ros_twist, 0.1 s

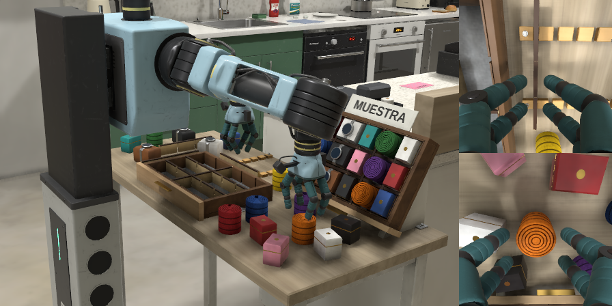R 331 -274 87, 0 0 -100, 0 100 0, 55, tips 19 -36 131, 19 35 131, -19 35 131, -19 -35 131. L 463 186 83, 0 0 -100, 100 1 0, 17, tips 19 17 131, 19 -17 131, -19 -17 131, -19 17 131. Base. Camera -554 -1282 662, 53 79 -32, 83 -55 1

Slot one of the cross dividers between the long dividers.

right_twist: {linear: {x: 0.000, y: 0.000, z: 0.000}, angular: {x: 0.00, y: 0.00, z: 0.00}}
right_gripper: {position: 0.055}
right_thumb: {thumb_x: 0.000, thumb_y: 0.000, thumb_z: 0.000}
right_index: {index_x: 0.000, index_y: 0.000, index_z: 0.000}
right_middle: {middle_x: 0.000, middle_y: 0.000, middle_z: 0.000}
right_ring: {ring_x: 0.000, ring_y: 0.000, ring_z: 0.000}
left_twist: {linear: {x: -0.001, y: 0.001, z: -0.122}, angular: {x: 0.00, y: 0.00, z: 0.00}}
left_gripper: {position: 0.017}
left_thumb: {thumb_x: 0.000, thumb_y: 0.000, thumb_z: 0.000}
left_index: {index_x: 0.000, index_y: 0.000, index_z: 0.000}
left_middle: {middle_x: 0.000, middle_y: 0.000, middle_z: 0.000}
left_ring: {ring_x: 0.000, ring_y: 0.000, ring_z: 0.000}
cmd_vel: {linear: {x: 0.000, y: 0.000}, angular: {z: 0.00}}
